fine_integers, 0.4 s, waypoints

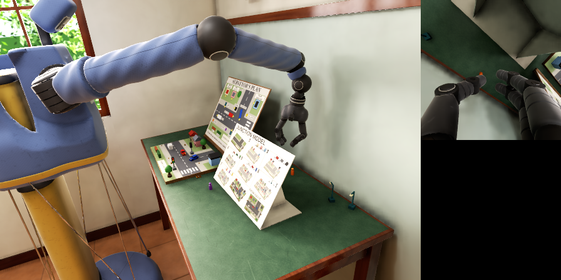R 916 -412 199, -11 14 -98, -56 81 18, 19, tips 0 -21 177, 15 20 178, -15 20 178. Base. Camera 198 -1272 702, 34 85 -39, 91 -41 -10
91564,-41201,19937,9183,-29217,-2540,1920,0,-2138,17654,1517,2023,17800,-1517,2042,17756,0,0,0

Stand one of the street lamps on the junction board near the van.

95843,-56868,15098,8964,-30147,-2480,1965,0,-2134,17660,1517,2097,17810,-1517,2017,17743,0,2,5
